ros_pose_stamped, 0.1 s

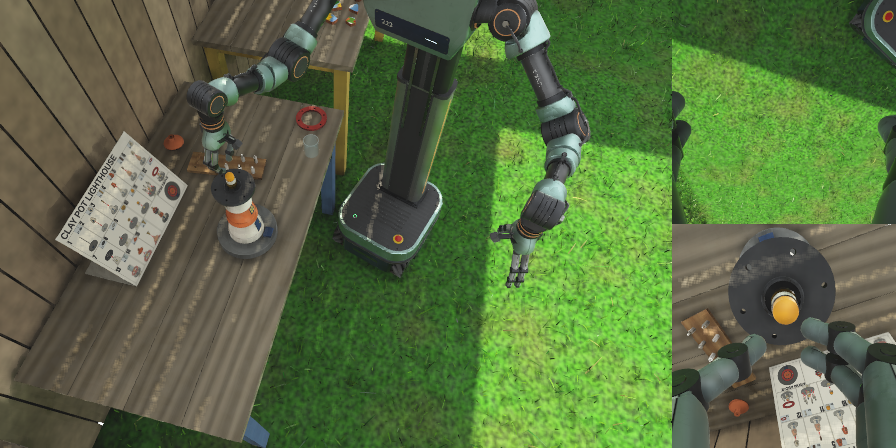R 656 -283 393, 5 1 -100, 100 6 5, 25, tips 0 -22 145, 12 20 147, -12 20 146. L 467 512 338, 1 -1 -100, -83 -56 0, 126, tips 0 79 143, 12 -78 144, -12 -78 144. Base. Camera 1168 414 1444, -42 -26 -87, -54 84 0
right_pose: {position: {x: 0.6564, y: -0.2831, z: 0.3933}, orientation: {x: 0.686, y: 0.727, z: 0.020, w: 0.016}}
right_gripper: {position: 0.0250}
right_thumb: {thumb_x: 0.0000, thumb_y: -0.0219, thumb_z: 0.1450}
right_index: {index_x: 0.0115, index_y: 0.0205, index_z: 0.1468}
right_middle: {middle_x: -0.0115, middle_y: 0.0200, middle_z: 0.1464}
left_pose: {position: {x: 0.4665, y: 0.5118, z: 0.3382}, orientation: {x: 0.883, y: -0.469, z: 0.006, w: 0.004}}
left_gripper: {position: 0.1261}
left_thumb: {thumb_x: 0.0000, thumb_y: 0.0792, thumb_z: 0.1429}
left_index: {index_x: 0.0115, index_y: -0.0780, index_z: 0.1442}
left_middle: {middle_x: -0.0115, middle_y: -0.0779, middle_z: 0.1441}
base: {forward: 0.0000, left: 0.0000, turn_left: 0.000}

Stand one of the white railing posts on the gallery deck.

right_pose: {position: {x: 0.6417, y: -0.3240, z: 0.3799}, orientation: {x: 0.694, y: 0.719, z: 0.015, w: 0.038}}
right_gripper: {position: 0.0166}
right_thumb: {thumb_x: 0.0000, thumb_y: -0.0180, thumb_z: 0.1440}
right_index: {index_x: 0.0115, index_y: 0.0171, index_z: 0.1458}
right_middle: {middle_x: -0.0115, middle_y: 0.0179, middle_z: 0.1455}
left_thumb: {thumb_x: 0.0000, thumb_y: 0.0797, thumb_z: 0.1429}
left_index: {index_x: 0.0115, index_y: -0.0776, index_z: 0.1448}
left_middle: {middle_x: -0.0115, middle_y: -0.0775, middle_z: 0.1447}
base: {forward: -0.0001, left: 0.0000, turn_left: 0.000}
